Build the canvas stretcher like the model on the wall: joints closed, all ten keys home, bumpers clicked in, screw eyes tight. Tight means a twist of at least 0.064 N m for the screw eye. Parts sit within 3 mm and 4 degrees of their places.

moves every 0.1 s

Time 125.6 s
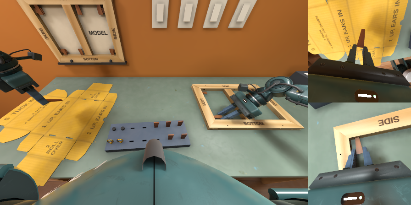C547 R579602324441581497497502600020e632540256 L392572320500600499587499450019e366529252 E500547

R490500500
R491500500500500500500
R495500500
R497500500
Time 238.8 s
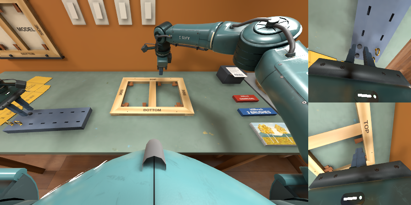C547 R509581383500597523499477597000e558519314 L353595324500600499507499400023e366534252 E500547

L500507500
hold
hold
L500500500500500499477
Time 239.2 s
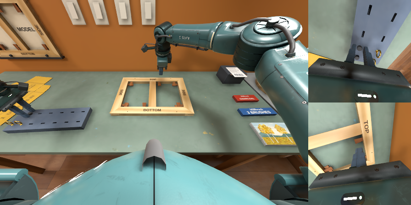C547 R509581383500597523499477597000e558519314 L353597324500600499507499400023e366534252 E500547

hold
L500500500500500500500
hold
hold
hold
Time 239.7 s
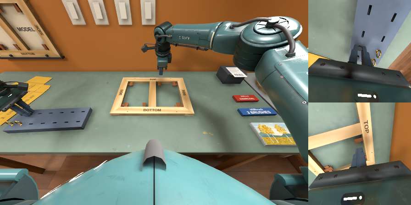C547 R509581383500597523499477597000e558519314 L354597324500600499507499400013e366534252 E500547

L501489500
L506479501
L523480502
L541488502500501500500
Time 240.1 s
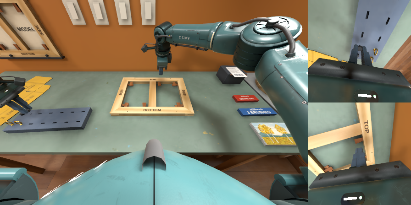C547 R509581383500597523499477597000e558519314 L357591325500600500507500400012e366533251 E500547

L555495503
L563499503500501499500
L567502503500501499500e504491514
L567502504500502499500
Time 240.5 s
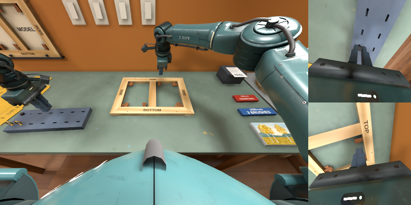C547 R509581383500597523499477597000e558519314 L382590326500600500505500400012e366532254 E500547

L567501504
L567502503
L567501503500501499500
L567501503500502499500e518483538
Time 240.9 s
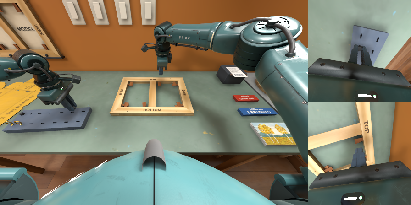C547 R509580383500597523499477597000e558519314 L410590328499600500504500400012e370527266 E500547

L567501504
L567501504500501499500
L567501503500501499500
L566501503500502499500e537487543
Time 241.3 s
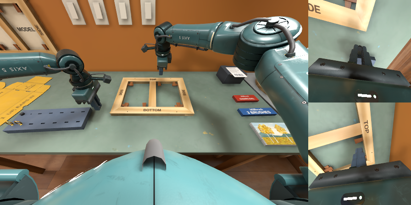C547 R509581383500597523499477597000e558519314 L438590330499600500502500400012e382521284 E500547

L563501503e539488539
L557501503500501499500e539492534
L547501502
L536500501
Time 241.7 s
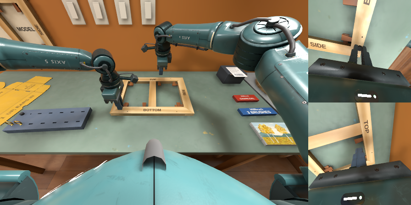C547 R509581383500597523499477597000e558519314 L461590331500600500500500400012e397517298 E500547

L520500501
L507500501500501500500
hold
hold
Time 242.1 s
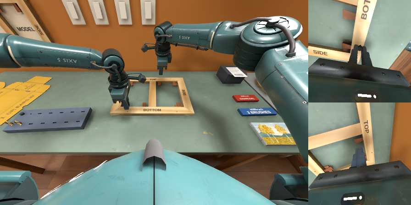C547 R509580383500597523499477597000e558519314 L467590331500600500499500400012e402516301 E500547

hold
hold
hold
L499500501
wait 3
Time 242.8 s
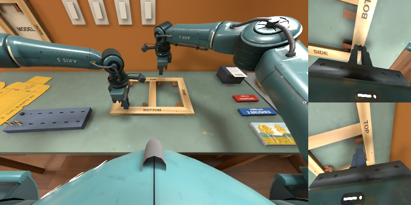C547 R509581383500597523499477597000e558519314 L466590332500600500499500400012e401516301 E500547

L498508497499500501500
L497515495499500502500
L498516497
L500510499
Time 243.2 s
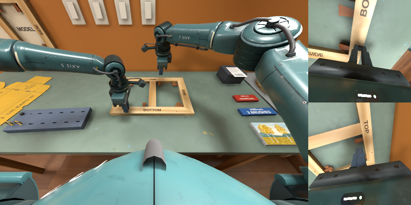C547 R509581383500597523499477597000e558519314 L465596330498600499499499400012e402518302 E500547

L500508500
L500509500
L500510500
L500513500
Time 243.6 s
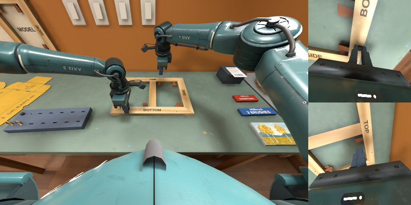C547 R509580383500597523499477597000e558519314 L465597331498600500499500400012e402520303 E500547

L500514500
hold
L500513500
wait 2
L500507500
L500502500
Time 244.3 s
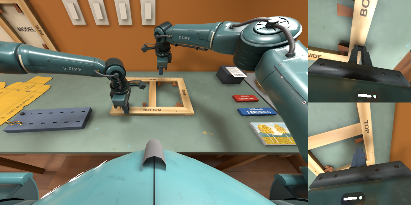C547 R509581383500597523499477597000e558519314 L465597330498600499499499400012e402520302 E500547

L500501499500500500500
L500501500500500500514
hold
hold
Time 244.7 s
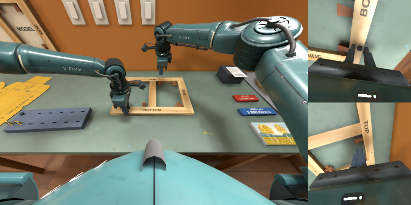C547 R509580383500597523499477597000e558519314 L465597330498600499499499400026e402520302 E500547

hold
L500498500
L500489500
L497480500e496488494
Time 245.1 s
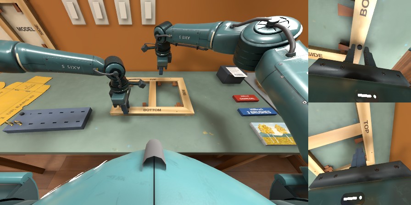C547 R509580383500597523499477597000e558519314 L465595330498600499499499400026e402519302 E500547

L482479499e485488486
L465484499500499500504
L450491499
L442496498501499500500
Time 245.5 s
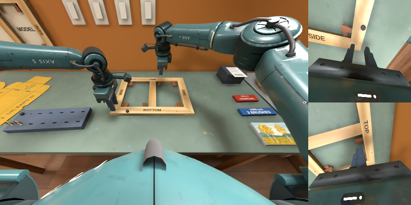C547 R509581383500597523499477597000e558519314 L450589330499600499500499400030e391517293 E500547

L437499497
L436500497500499500500e465510458
L435500498
L435499498500499501500
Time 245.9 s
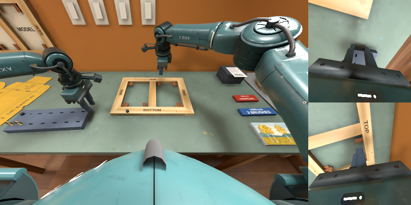C547 R509581383500597523499477597000e558519314 L423589328499600500501500400030e376522275 E500547

L435499497500499501500
L435499498500498501500
L435499498
L435499497
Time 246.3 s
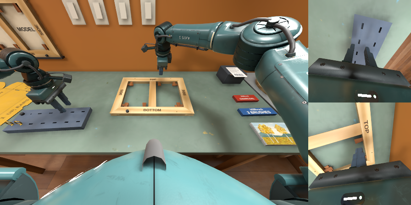C547 R509581383500597523499477597000e558519314 L396588327499600500503500400030e368529260 E500547

L436499497500499500500
L436500498
L436500498500499501500
L436499497
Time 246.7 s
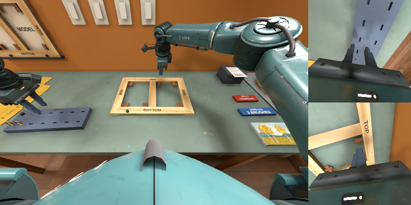C547 R509581383500597523499477597000e558519314 L373588325500600499504499400030e366533252 E500547

L440499497501499501500
L446499498e501497501
L456499499e502493505
L465499500e501495507
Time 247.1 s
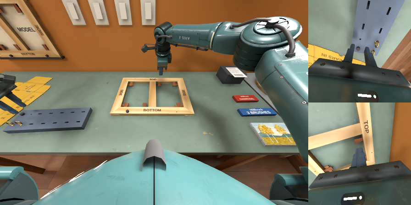C547 R509581383500597523499477597000e558519314 L348588324500600500505500400030e366532251 E500547

L480500500
L493500500500499500500
hold
hold
hold
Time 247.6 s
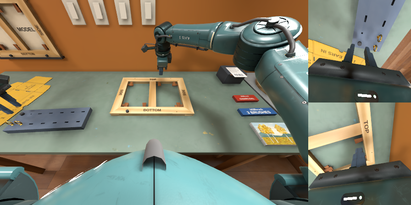C547 R509581383500597523499477597000e558519314 L345588324500600500506500400030e366532252 E500547

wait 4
L501500500
hold
hold
hold
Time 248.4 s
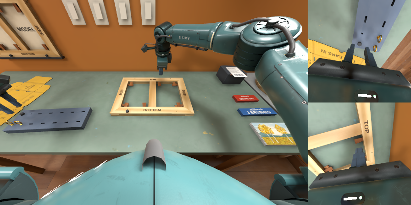C547 R509581383500597523499477597000e558519314 L345588324500600500506500400030e366532252 E500547

L499507500499500500493
L499514500
L499516500
L499514500
